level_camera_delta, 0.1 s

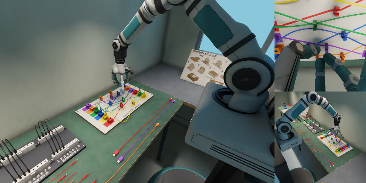R -83 458 799, -1 100 -1, -100 -1 5, 12, tips 0 -13 145, 111 -36 130, 7 11 145, -9 12 146, -112 -36 130. Base. Camera 1367, 4 54 84, 100 -7 0

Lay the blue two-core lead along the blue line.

R527514540501526499495t500501499i499500501m499499499r502498498l501501501 B500500500
